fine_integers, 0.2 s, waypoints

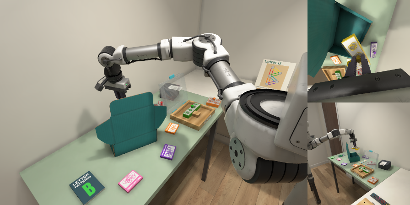R 816 -132 208, 5 -21 -98, 97 22 0, 15. Base. Camera 255 317 599, 55 -67 -50, -78 -62 -2
81636,-13225,20811,18474,23181,-2037,1452,0,0,0

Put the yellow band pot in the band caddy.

79351,-17909,22272,16765,24337,-1896,0,-12,-26,-1
